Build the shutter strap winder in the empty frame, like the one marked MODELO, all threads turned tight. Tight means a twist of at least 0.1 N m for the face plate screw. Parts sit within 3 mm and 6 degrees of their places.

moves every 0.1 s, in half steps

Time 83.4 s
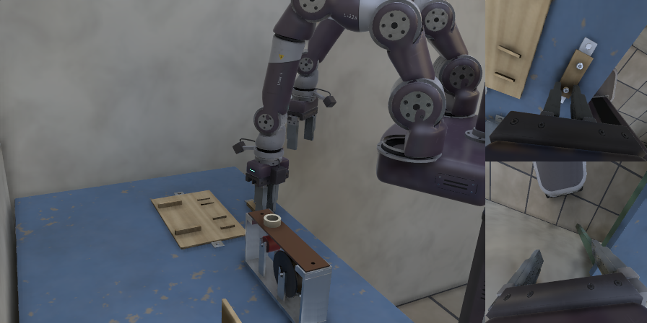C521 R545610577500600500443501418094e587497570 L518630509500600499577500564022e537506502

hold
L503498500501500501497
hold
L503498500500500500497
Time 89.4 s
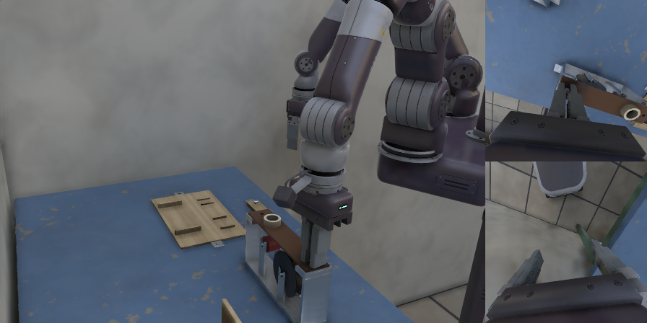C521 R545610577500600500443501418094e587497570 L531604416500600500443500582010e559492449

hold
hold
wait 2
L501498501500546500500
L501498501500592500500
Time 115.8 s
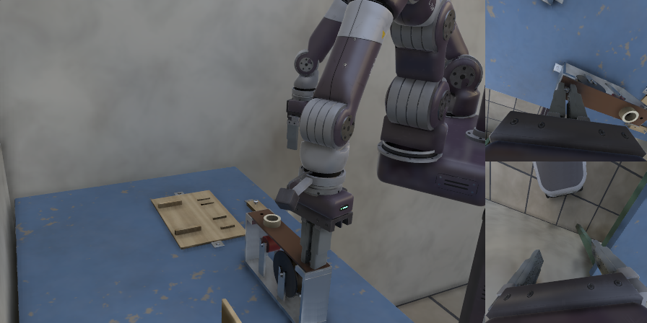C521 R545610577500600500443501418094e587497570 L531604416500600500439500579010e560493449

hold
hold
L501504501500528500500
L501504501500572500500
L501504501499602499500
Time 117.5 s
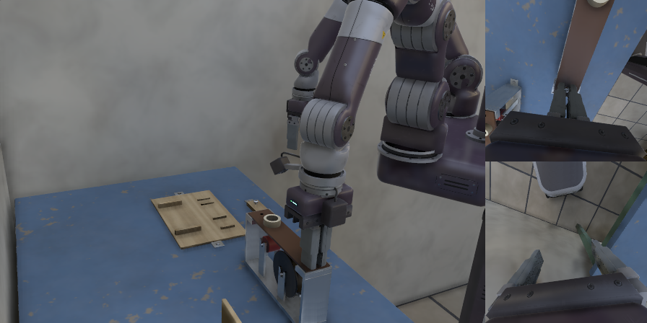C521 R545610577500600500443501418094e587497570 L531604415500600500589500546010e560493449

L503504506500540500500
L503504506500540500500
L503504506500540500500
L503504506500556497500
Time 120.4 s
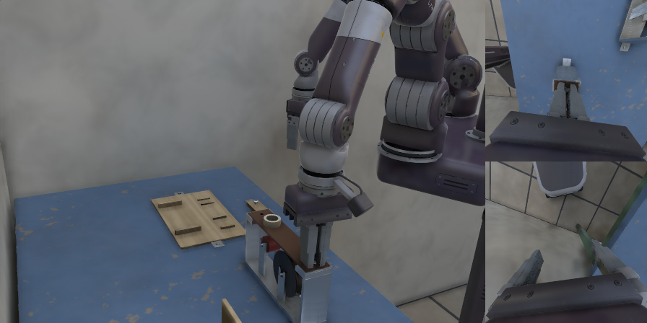C521 R545610577500600500443500418094e587497570 L530604416500600500403500475010e559493449

L501504499499602499500
L501506499499604499500
L501504499499594501500
L501504499497560500500
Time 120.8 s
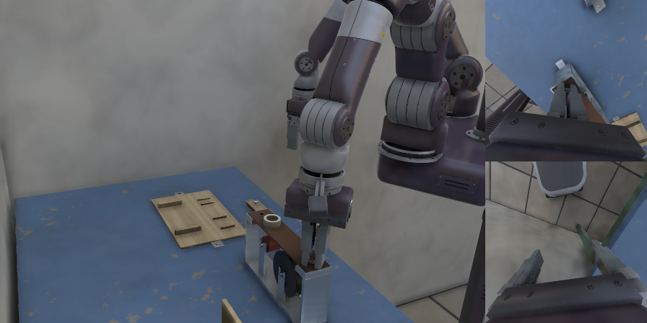C521 R545610577500600500443500418094e587497570 L531604416500600500410500543010e559493449

L501504499499524501500
L500506500500506500500
hold
hold
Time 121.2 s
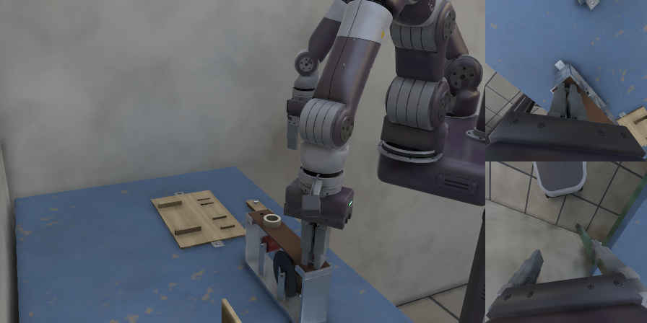C521 R545610577500600500443500418094e587497570 L531604416500600500412500547009e559493449

L500500500499502501510
L500496500499502501508
L501496501500500500500
hold
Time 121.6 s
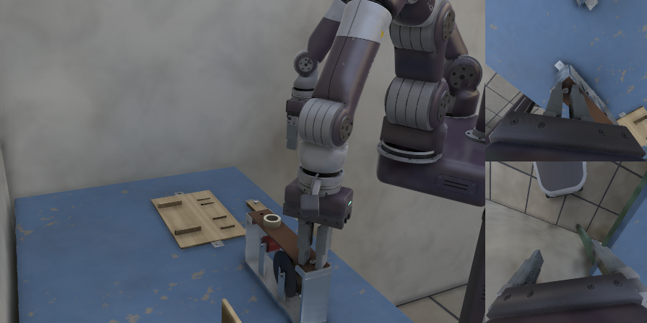C521 R545610577501600500443501418094e587497570 L530604416500600500412500547017e559493450

hold
hold
hold
hold
L501478504500496500500
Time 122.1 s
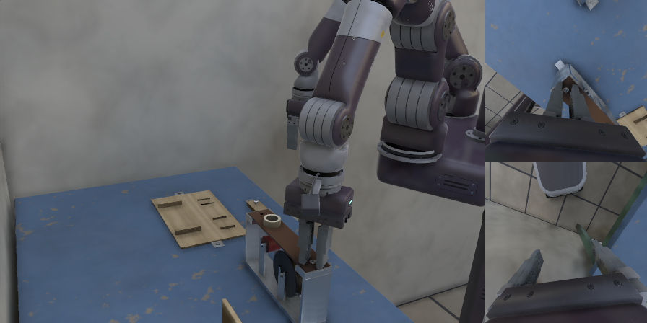C521 R545610577501600500443501418094e587497570 L530604416500600500412500547017e560493450

L500460514500490500500
L494460547500470503500
L490472578501446501503
L487484597501432501500
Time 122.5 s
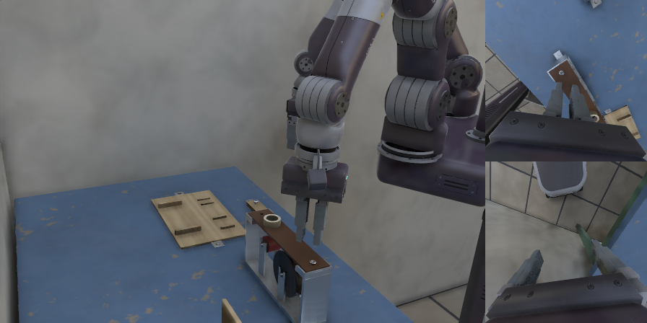C521 R545610577501600500443501418094e587497570 L529597425499600499404500526020e562488458

L484496603501426501500
L482500604503426500500
L484500606504426502500
L485500607504424502500
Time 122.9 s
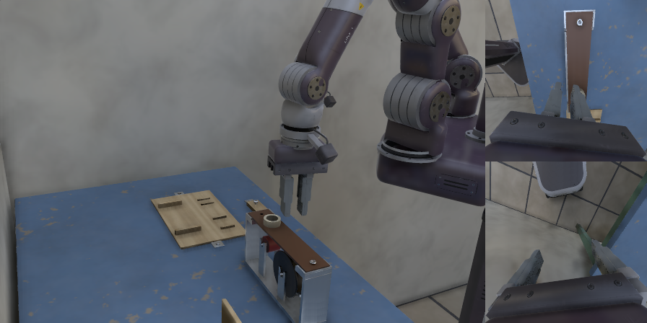C521 R545610577501600500443501418094e587497570 L525597446500600499404500472020e563484469

L485498607503424503503
L485500607504424502500
L485506607504424502500
L485514607504424502500
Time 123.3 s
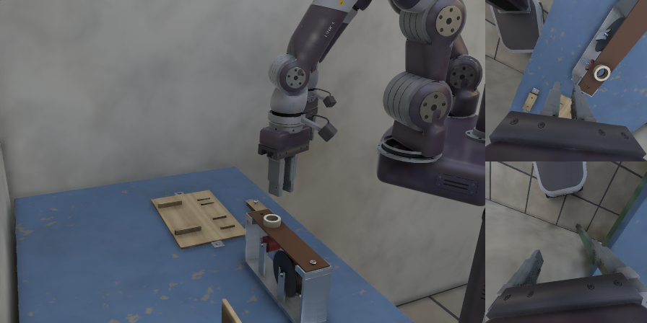C521 R545610577501600500443501418094e587497570 L521597469500600499434499425023e562484478

L485520604504426502500
L485528601504428502500
L485534601504430502500
L485540599504430502500
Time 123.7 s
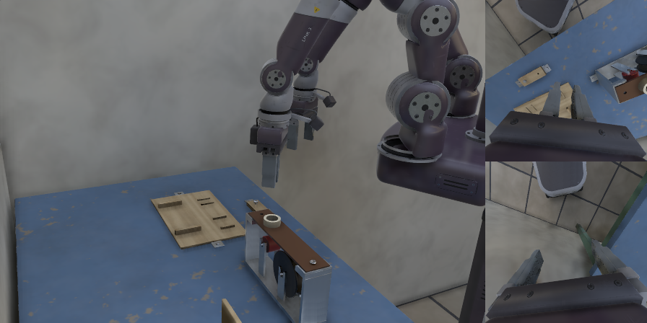C521 R545610577501600500443501418094e587497570 L517603490500600498481498402023e556487487

L485544596504432502500
L487546594504434502500
L487548594504434502500
L490548586504440502500
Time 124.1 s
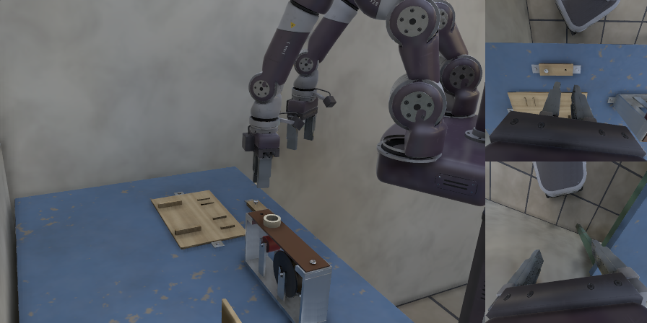C521 R545610577500600500443501418094e587497570 L514613510500600499531499405023e547495499

L493546569504452502500
L496542545503470500500
L498536521503484500500
L500522508
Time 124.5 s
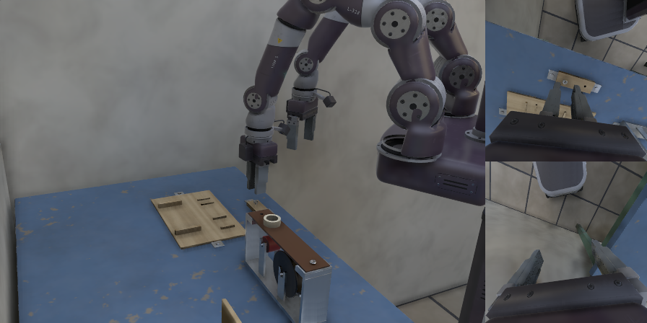C521 R545610577500600500443501418094e587497570 L512621520500600499553499415023e541502507

hold
hold
hold
hold
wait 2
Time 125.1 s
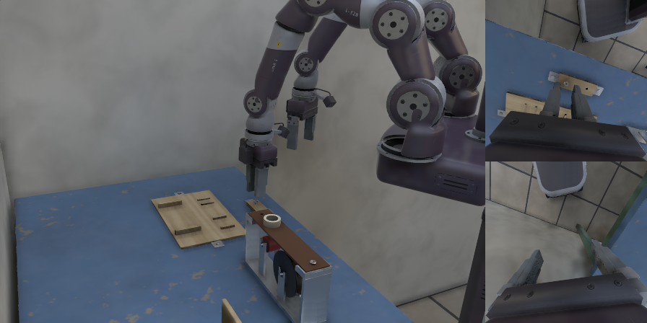C521 R545610577501600500443501418094e587497570 L512623520500600500554500416023e541503507

hold
hold
L503510500
L501520499
L501522499
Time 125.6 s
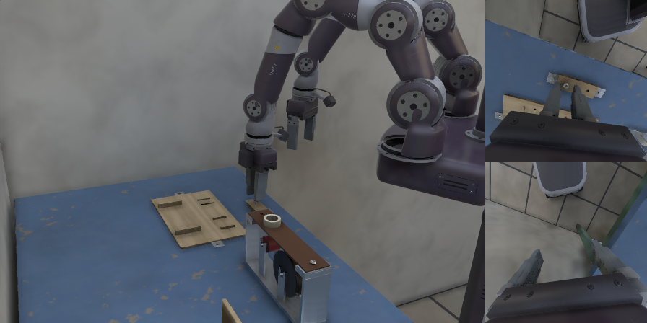C521 R545610577500600500443501418094e587497570 L512626520500600500554500416023e539505507

L503520500
L503516500
L503514500
L501508499
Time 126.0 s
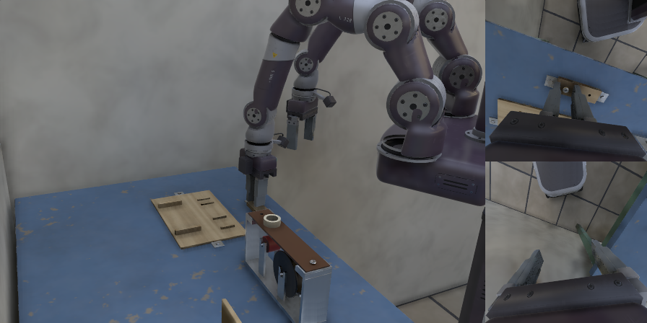C521 R545610577500600500443501418094e587497570 L512630520500600500554500416023e537508508

hold
hold
L503498500500500500497
L503498500500500500496
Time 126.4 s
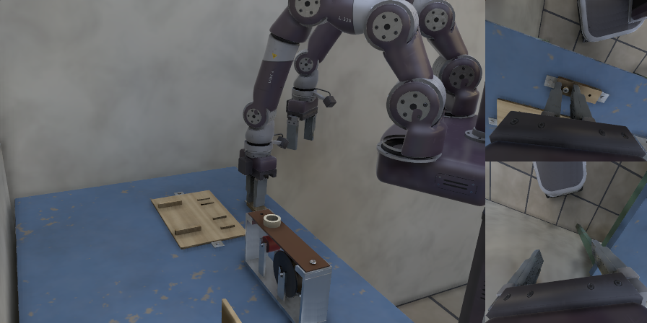C521 R545610577501600500443501418094e587497570 L512630520500600500554500416019e537508508

hold
L503498500500500500497
hold
L503498500500500500497
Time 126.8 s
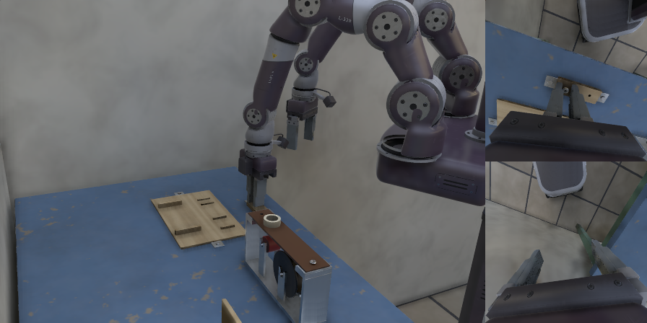C521 R545610577501600500443501418094e587497570 L512630520500600500554500416013e537508508

hold
L501498501499500501497
hold
L503498500500500500497
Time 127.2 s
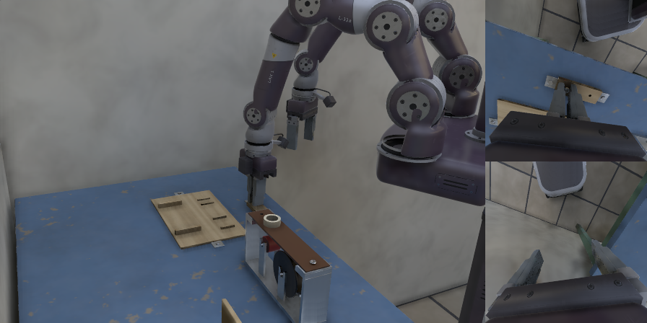C521 R545610577501600500443501418094e587497570 L512630520500600499554500416010e537508509

hold
hold
hold
hold
L501490499500500500495
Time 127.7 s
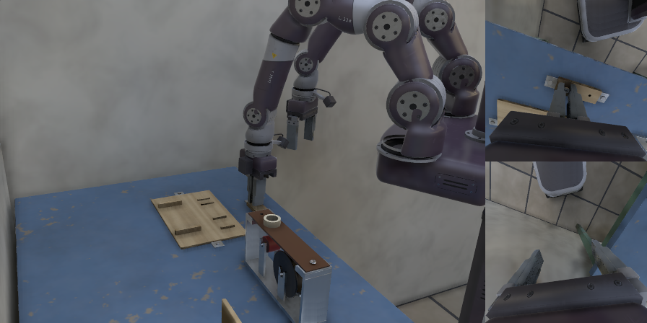C521 R545610577501600500443501418094e587497570 L512630520500600500554500416010e537508508

L503482500
L503472500
L501460499501496501500
L500442486501482501500
